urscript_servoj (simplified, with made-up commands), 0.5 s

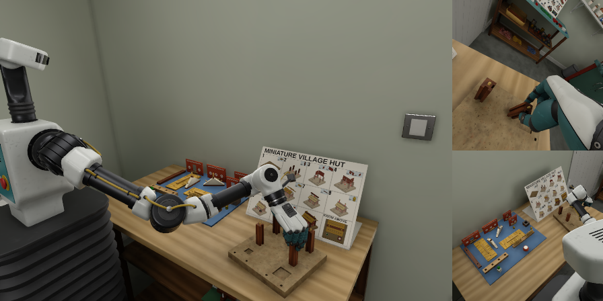R joints 31 50 61 6 -92 79, 386 -724 98, -1 0 -100, -25 -97 0, 7, tips 15 31 124, 15 61 125, 7 45 64, -10 42 58, -21 41 53. Torso joints 323. Base. Camera -299 -1002 665, 75 57 -33, 59 -80 -5
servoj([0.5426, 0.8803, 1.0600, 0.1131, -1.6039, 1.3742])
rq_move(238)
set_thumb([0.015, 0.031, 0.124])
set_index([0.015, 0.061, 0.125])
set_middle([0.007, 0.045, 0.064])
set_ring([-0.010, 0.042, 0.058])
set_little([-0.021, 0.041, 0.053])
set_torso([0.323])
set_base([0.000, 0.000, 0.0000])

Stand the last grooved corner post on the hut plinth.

servoj([0.5413, 0.8796, 1.0575, 0.1127, -1.6006, 1.3752])
rq_move(218)
set_thumb([0.015, 0.025, 0.125])
set_index([0.015, 0.068, 0.126])
set_middle([0.006, 0.044, 0.064])
set_base([0.000, 0.000, -0.0004])
